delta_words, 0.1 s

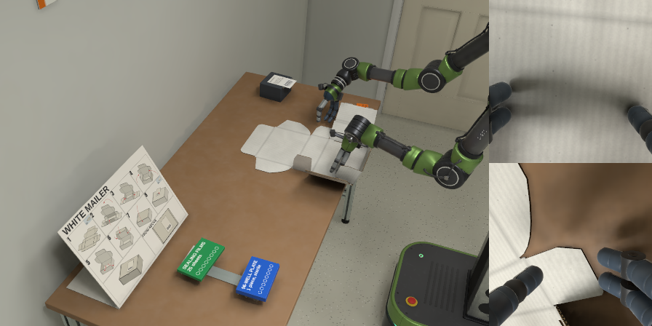R 336 1239 1807, -28 93 -25, 70 38 61, 46, tips 0 -32 146, 12 31 147, -12 31 147. L 367 1263 1543, -25 96 8, 40 3 92, 99, tips 0 58 145, 12 -57 146, -12 -58 146. Base. Camera 2063, 0 63 77, 100 0 0

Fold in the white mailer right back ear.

R down 5 tipaway 0 close 1t500500500i500499499m500500500 L right 1 down 8 near 1 tipnear 1 open 1t500501501i500500500m500501500 B500500500
